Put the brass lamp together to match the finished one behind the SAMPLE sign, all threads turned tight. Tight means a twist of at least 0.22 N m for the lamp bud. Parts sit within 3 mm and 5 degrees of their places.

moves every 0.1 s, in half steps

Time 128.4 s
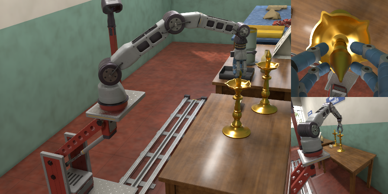C524 R620683709500600500497500400032t518476646i518524647m482526646r482476646e528601698

R500500500500394502500
R500500500502394500500
R500500500502394500500
R500500500500394500500
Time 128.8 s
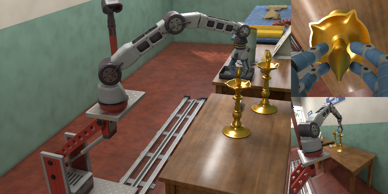C524 R620683709500600500576501435032t518476646i518524647m482524646r482476646e528602698

R500500500500394500500
R500498500502394500500
R502500500502394500500
R500500500500394500500
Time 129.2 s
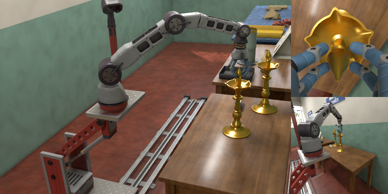C524 R620683709500600500600500499032t518476646i518524647m482524646r482476646e528602698

R500500500500394500500
R500500500500394500500
R500500500500394500500
R500500500500394500500
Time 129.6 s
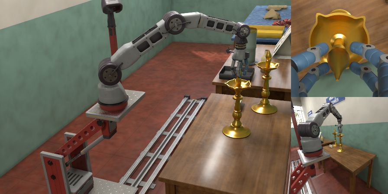C524 R620683709500600500563500578032t518476646i518524647m482524646r482476646e528601698

R500500500500394500500
R500500500500394500500
R500498500500394500500
R500500500500394502500
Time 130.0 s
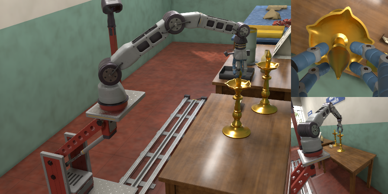C524 R620683709500600500489500599032t518476646i518524647m482524646r482476646e528601698

R500500500500394502500
R502500500500394500500
R500498500500396500500
R500500500500398500500
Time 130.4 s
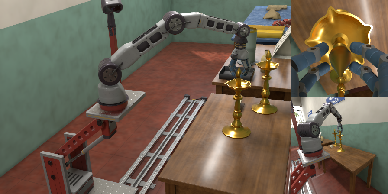C524 R620683709500600499421500562032t518476646i518524647m482524646r482476646e528601698

R500500500502430500500
R500500500500472500500
R500500500500494500500
hold
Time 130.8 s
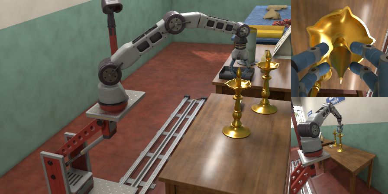C524 R620683709500600500406500534032t518476646i518524647m482524646r482476646e528601698

hold
R498502500500504500500i500498500r500501500
R498502500500506500500t500504500i500495500m500496500r500504500
R498500500500506500500t500507500i500492500m500492500r500507500
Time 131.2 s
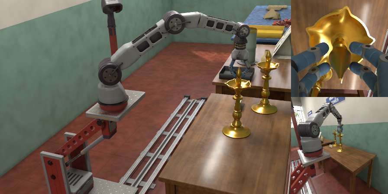C524 R620683709500600500407500536029t518477646i518522647m482523646r482477646e528601698

Rt500510500i500490499m500490500r500510500
Rt500504500i500494499m500490500r500510500
R500502500500506500500t500499500i500500499m500495500r500505500
R500500500500538500500t500502499i500497499m500499499r500501499
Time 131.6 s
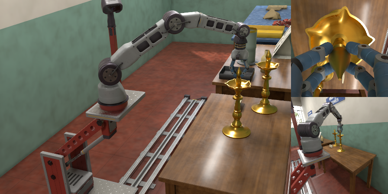C524 R620683709500600500408500539019t518482647i518518647m482515647r482485647e528601698

R500500500500574500500t500513496i500483494m500486494r500513494
R500500500500592500500t500520492i500473488m500475488r500524488
R500500500500596500500t500521491i500472486m500473486r500526487
R500498500500596500500m500476487
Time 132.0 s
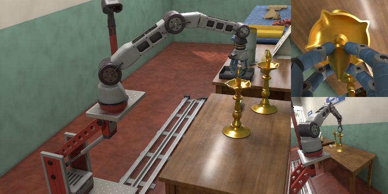C524 R620683709500600500448500585013t519486646i518515646m482511646r482488645e528601698

R500498500500594500500t499521489i500470484m500474485r500526485
R500498500500594500500t499523487i500467481m500471483r500529483
R500498500500596500500t499525487i500465480m500470482r500531482
R500496500500596500500t499524487r500530482
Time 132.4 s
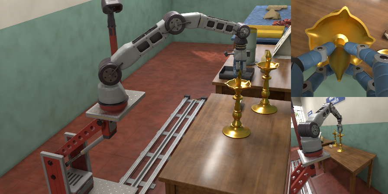C524 R620684708500600500516500599012t519486646i518514646m482511645r482489645e528602698

R500496502500592500500
R500496502500582498500
R500496502500570498500
R500496502500564500500
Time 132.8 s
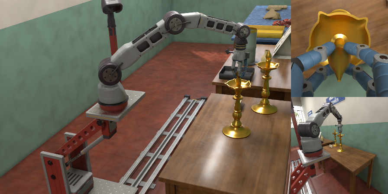C524 R620684708500600500571500571012t519486646i518514646m482510645r482489645e528601697

R500496502498562500500
R500496502498562500500
R500496504500564500500
R500496504500564498500
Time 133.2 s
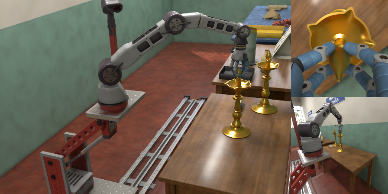C524 R620684708499600500595501531012t519486646i518514646m482510645r482489645e528602698

R502496504500562498500
R502496504500562500500
R500496504500562500500
R500496504498562500500
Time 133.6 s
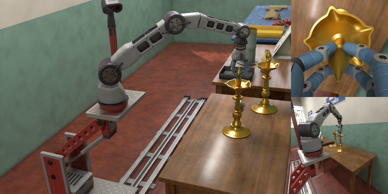C524 R620684708500600500599500485008t520489645i518513645m482510645r482489645e528601697

R500496504498564500500
R502494504500564500500
R502494504500562500500
R502494504500562500500
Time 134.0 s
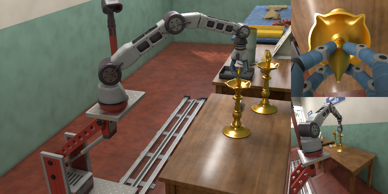C524 R620684708500600500581500441008t520489645i518513645m482510645r482489645e528601698

R502494504500564498500
R502494504500564498500
R504494504500562500500
R504494504500562500500
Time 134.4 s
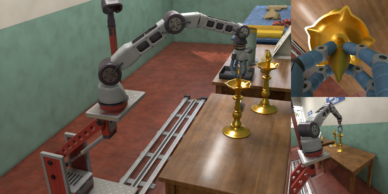C524 R619684708500600500551500414008t521489645i518513645m482510645r482489645e528601698

R504494504500562498500
R504494502500548498500
R504494502500530500500
R500500500500496500500
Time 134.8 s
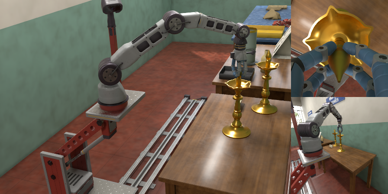C524 R619684708500600500513500401008t520489645i518513645m482510645r482490645e528601698

hold
hold
hold
hold
R500500500500510500500t498518490i500470483m500473484r500527484
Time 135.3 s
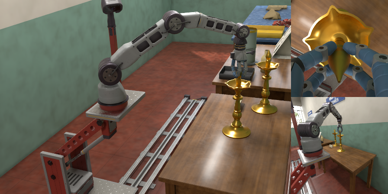C524 R619684708500600499519499402008t521489645i518513645m482510645r482489645e528601698

R500500500502518500500t498514493i500476488m500480489r500521489
R500500500502514500500t498515493i500475487m500478488r500523488
Rt498518491i500472485m500475486r500526486
Rt498521489i500469482m500472483r500529483
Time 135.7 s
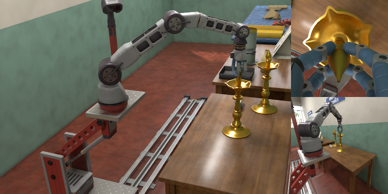C524 R619684708500600500511500401009t520488645i518513645m482510645r482490645e528601698

Rt498522488i500468481m500470482r500530482
Rt499517492i500475487m500477487r500523487
Rt499506498i500491497m500492497r500508497
R502498500t500499500i500500501m500501500r500499500
Ri500501500
Rt500500499
Rt499500500i500500499m500500499r500499500
R502494500t499498500i500502500m500502500r500497500
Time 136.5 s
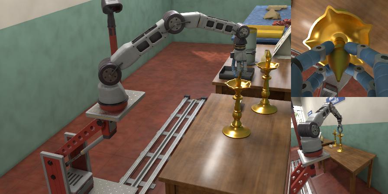C524 R619684708500600500510500401014t521485645i518516646m482512645r482488645e528601697

R500476500t498492501i500507500m500509501r500490501
R498450500t498486501i500512500m500516501r500483501
R490422501t498483500i500516500m500516501r500480500
R482416498500500498500m500513500r500486500
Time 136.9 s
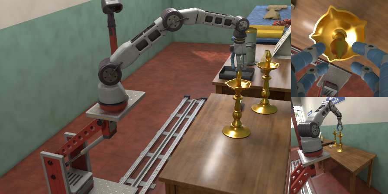C524 R618672708500600500510500400045t519468646i518530646m482528646r482470646e525597697

R470424497501500488500t500491500i500510500m500511500r500490500
R462442495502500478500t500495500i500507500m500508500r500494500
R454458494503500468500
R452472494505500464500t500499500m500503500
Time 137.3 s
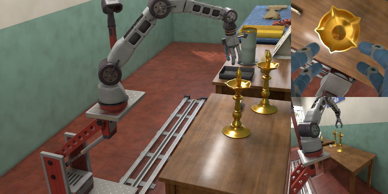C524 R610660707519598502510500401060t519462646i518538646m482537646r482462646e510579695

R444478493505500462500
R438484493503500464500
R426488492503500466500
R420494491504500472500
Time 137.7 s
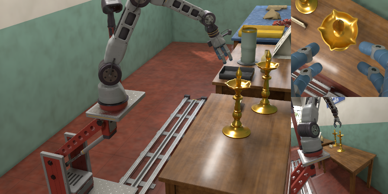C524 R599657706542591505510501401060t519462646i518538646m482538646r482462646e486563692

R428496492504500482500
R446500493501500492500
R472502496
R490500499
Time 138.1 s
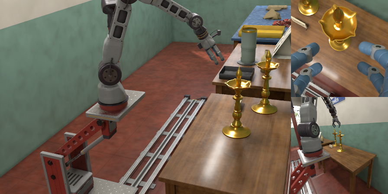C524 R587656704550587506510501401060t519462646i518538646m482538646r482462646e473558691

hold
hold
hold
hold
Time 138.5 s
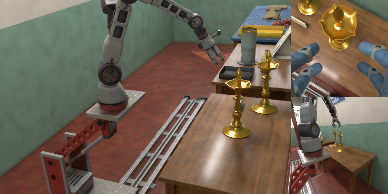C524 R587656704549587506510501401060t519462646i518538646m482538646r482462646e473558691

hold
hold
hold
hold
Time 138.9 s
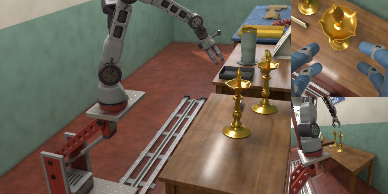C524 R587656704549587506510501401060t519462646i518538646m482538646r482462646e473558691

done
